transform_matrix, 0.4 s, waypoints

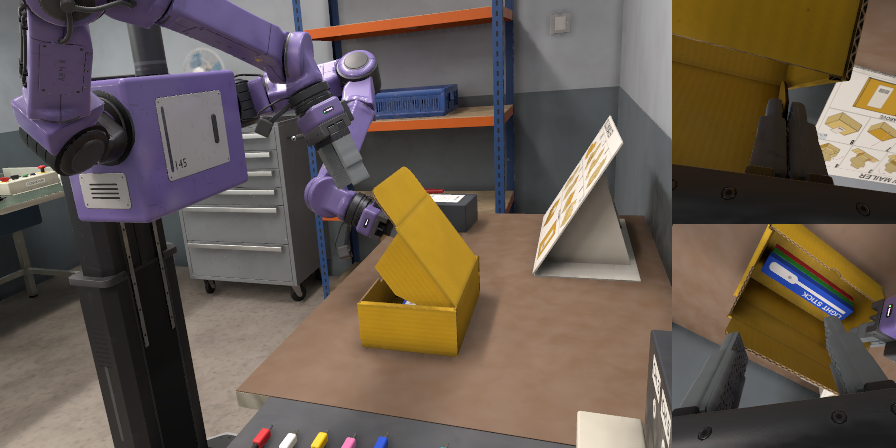R 465 -66 270, 39 3 -92, -65 71 -26, 66. L 535 103 110, 90 6 -43, -9 100 -5, 6. Base. Camera 799 -882 443, -39 88 -27, 92 38 -9
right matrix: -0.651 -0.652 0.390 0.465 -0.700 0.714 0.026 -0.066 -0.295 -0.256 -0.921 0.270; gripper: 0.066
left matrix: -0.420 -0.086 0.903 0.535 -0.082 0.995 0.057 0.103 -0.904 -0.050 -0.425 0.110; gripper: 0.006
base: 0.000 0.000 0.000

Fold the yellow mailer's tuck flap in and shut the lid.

right matrix: -0.434 -0.862 0.262 0.493 -0.892 0.451 0.008 -0.039 -0.126 -0.230 -0.965 0.296
left matrix: -0.420 -0.089 0.903 0.536 -0.082 0.995 0.060 0.103 -0.904 -0.049 -0.425 0.110; gripper: 0.000
